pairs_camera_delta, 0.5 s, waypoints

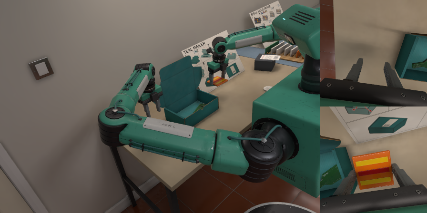R 324 -153 1355, 9 77 63, 80 -43 41, 84. L -31 25 1126, 17 83 52, 77 -45 46, 50. Base. Camera 1543, -17 -83 -53

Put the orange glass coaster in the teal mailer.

R: position x=-156 y=+87 z=-79 rotation rx=-0.6 ry=-2.1 rz=-1.3 grip=-14 | L: position x=+0 y=+0 z=+0 | base forward=+0 left=+0 turn_left=+0.0
